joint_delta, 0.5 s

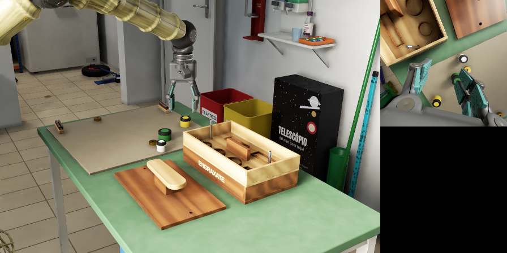R joints 133 30 31 87 -48 -66 -28, 832 -279 159, -1 -2 -100, -84 54 0, 64. Torso joints 526. Camera 291 -1533 633, 38 85 -37, 91 -41 0

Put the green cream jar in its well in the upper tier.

R497435482564532584737499 T501
